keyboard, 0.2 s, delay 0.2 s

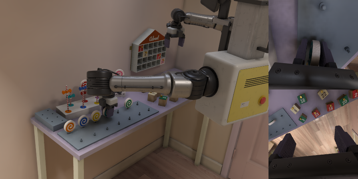R 269 416 1624, 0 100 0, 87 0 50, 94. L -90 728 1295, 0 100 0, 72 0 -69, 29. Base. Camera 764, 3 41 91, 100 -7 0

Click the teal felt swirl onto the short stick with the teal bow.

L> x20
